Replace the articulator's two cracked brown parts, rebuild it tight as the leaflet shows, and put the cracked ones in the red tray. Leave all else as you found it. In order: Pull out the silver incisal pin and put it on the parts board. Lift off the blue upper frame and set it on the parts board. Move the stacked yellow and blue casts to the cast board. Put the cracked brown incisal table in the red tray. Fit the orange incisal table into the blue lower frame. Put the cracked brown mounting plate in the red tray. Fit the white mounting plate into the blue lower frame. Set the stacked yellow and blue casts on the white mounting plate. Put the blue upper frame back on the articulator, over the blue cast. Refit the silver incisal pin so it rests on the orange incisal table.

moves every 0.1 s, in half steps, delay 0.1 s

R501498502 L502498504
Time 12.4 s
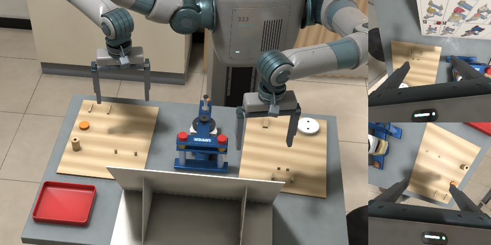C544 R462801585500600500401500490128e413734654 L560799537500600500401500490128e632745582

R502494504 L502494504
R502486504e501488497 L502488504e495492498
R502474504e501476497 L501474502e495480498
R501460502e500460496 L501460502e496464497
R504448503e500450496 L503448501e495452498
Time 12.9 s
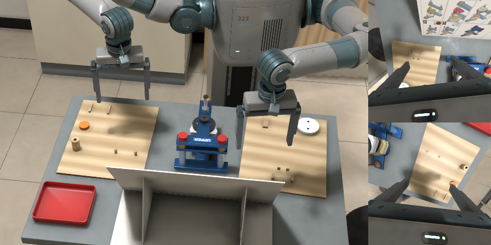C544 R462800585500600500401500490128e413732655 L560798537500600500401500490128e632743582

R504436503e503442496 L504438503e496444500
R504432503e504440498 L504434503e494442501
R501434502e504440498 L502434504e494444501
R501438502e503442496 L501438502e493446499
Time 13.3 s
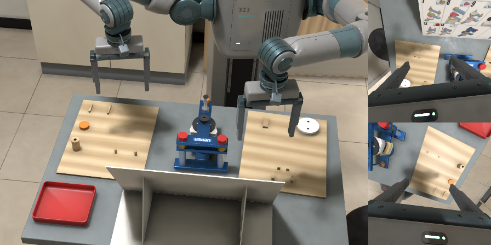C544 R462790585500600500401500490128e413724655 L560788537500600500401500490128e632734583

R501442502e501444497 L501440502e495448498
R501442502e501444497 L501442502e495448498
R501446502e500446496 L502446504e497448499
R502444504e500446496 L502446504e497448499
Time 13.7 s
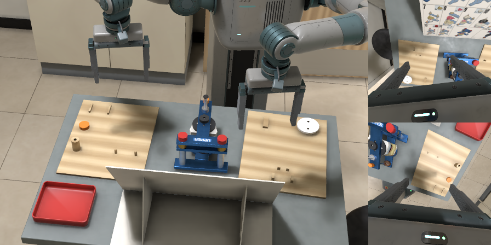C544 R462779585500600500401500490128e413712655 L560777537500600500401500490128e631723583

R502444504e500444496 L502444504e497448499
R502440504e501442497 L504440503e495446498
R501440502e503442496 L504440503e495446498
R502442504e503444496 L504442503e496448500
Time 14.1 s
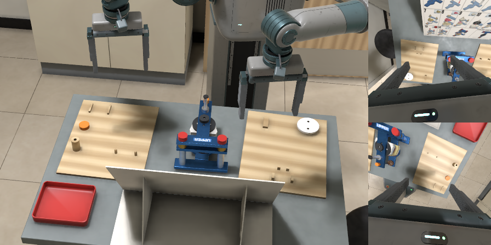C544 R462771585500600500401500490128e413705655 L560769537500600500401500490128e631716583

R504446503e502448495 L502446504e495450498
R504446503e500448496 L501448502e495450498
R503444501e500446496 L501444502e495448498
R501442502e500444496 L501444502e495448498
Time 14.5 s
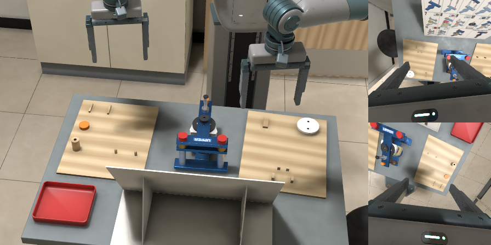C544 R462761585500600500401500490128e413693655 L560759537500600500401500490128e631704583

R502446504e500446496 L502446504e496448497
R502454504e497450495 L502456504e498454496
R502468504e499462494 L504468503e498466496
R502480504 L504480503
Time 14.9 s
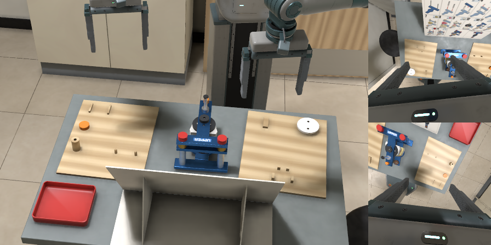C544 R462754585500600500401500490128e413687655 L560751537500600500401500490128e632697583

hold
hold
L502496504
hold
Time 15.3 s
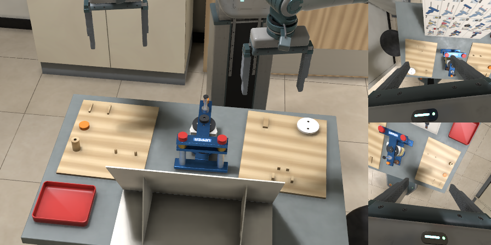C544 R462752585500600500401500490128e413684654 L560749537500600500401500490128e632695582

hold
B499497500
B496489499
B491476499
B485463498
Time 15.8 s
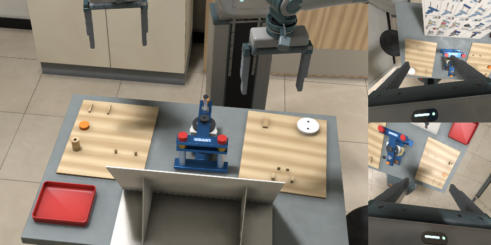C544 R461751585500600500401500490128e411684655 L559749538500600500401500490128e630695583

B481453498
B479447497
B479445497
B480448497
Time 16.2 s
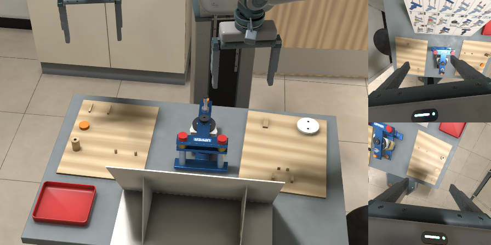C544 R441751592500600500400500490128e392684662 L539749544500600500400500491128e611695588

B483455498
R511496499 B486465498
B491478499
B496491499
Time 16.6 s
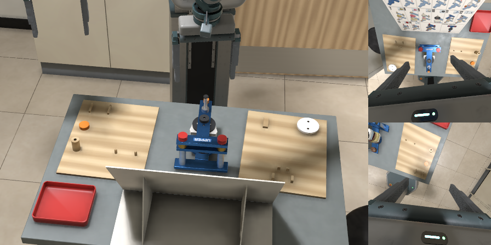C544 R420752598501600500400501491128e372683668 L517749549500600500400500491128e591695593

hold
hold
hold
hold
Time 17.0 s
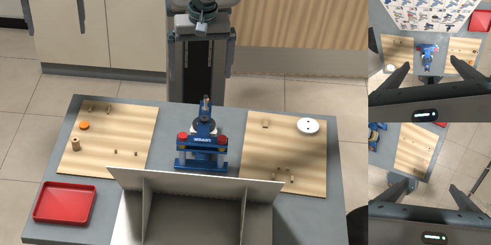C544 R419751598500600500400500491128e370684669 L517749549500600500400500491128e588695593

hold
hold
hold
hold
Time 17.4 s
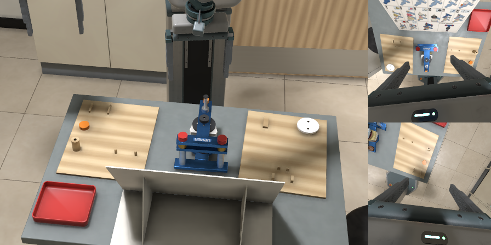C544 R417752599500600500400500491128e370684669 L515749550500600500400500492128e588695594

hold
hold
hold
hold
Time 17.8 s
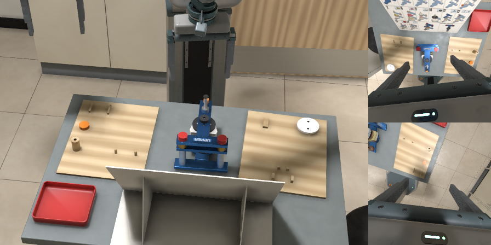C544 R418751599500600500400500491128e370684669 L516749549500600500400500491128e588695594

hold
R500500504
R496504509500502500500
R488512515500504500500
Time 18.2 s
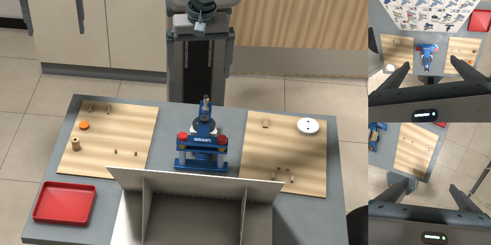C544 R418752599500600500400500491128e369685669 L516749550500600500400500491128e588695594

R480520522502506499500
R473530527502508499500
R472540530502508499500e467578514
R476548532504508498500e463596512
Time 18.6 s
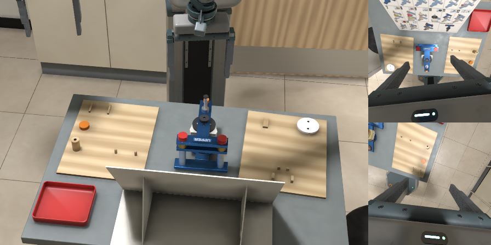C544 R415755601501600501400501494128e367690671 L515749550500600500400500491128e588695594

R482556531504506498500e465606506
R489562528504504498500e471612497
R499564521e478612487
R510564515e484614477
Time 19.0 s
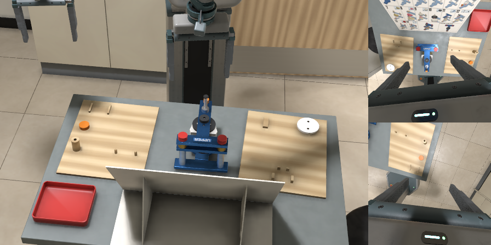C544 R411764606503600502400503498128e361708673 L515749550500600500400500491128e588695594

R520560508500498500500e491612464
R526554503501496502500e499612458
R531546495499494503500e502606445
R533538490497492504500e511596441
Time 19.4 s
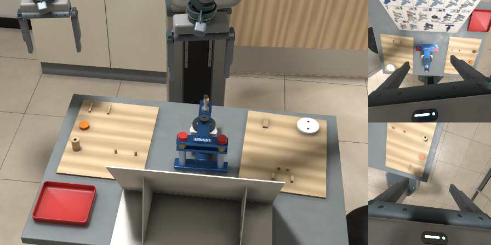C544 R413774607503600502400503498128e358725669 L515749550500600500400500491128e588695594

R534530487497492504500e513582442
R532522488497492504500
R527514491497494504500
R520508495
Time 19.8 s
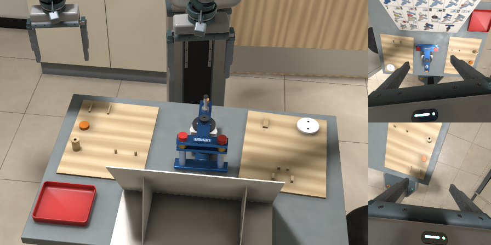C544 R418780605501600501400501493128e360739660 L516749550500600500400500491128e588695594

hold
hold
hold
hold
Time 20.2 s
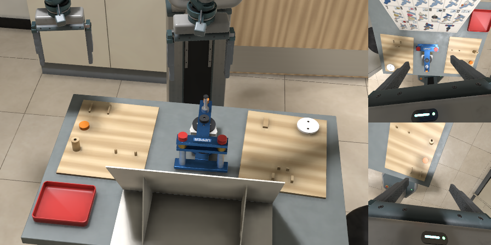C544 R420782604500600501400500492128e361743657 L515749550500600500400500491128e588695594

hold
hold
R504496504
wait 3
R524496499500500500460e509514473 L521510510
R549496495500502500460e523532439 L541522515500502500500
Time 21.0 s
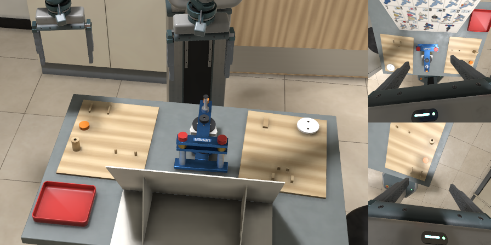C544 R421782604500600501400500492128e361743656 L515749550500600500400500491128e588695594

R584494489498502501460e543548398 L572538522500504500500
R608492484498504501460e554540376 L594550527500506500500
R627492481498504501460e568522360 L607558531500508500500
R633490480500504500487e576498358 L612564535500508500500
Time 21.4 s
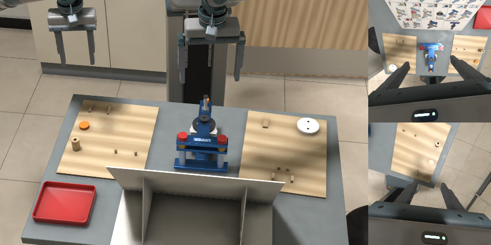C544 R431781602500600500400500493057e367749643 L524755552500600500400500493128e599697594

R637492483500504500500e581482363 L614564539501510502500
R637490483499506498500e582462374 L614564539501510502500
R639490482499506498500e588442382 L616564538502510499500
R639490482499508498500e588434391 L616566538502510499500
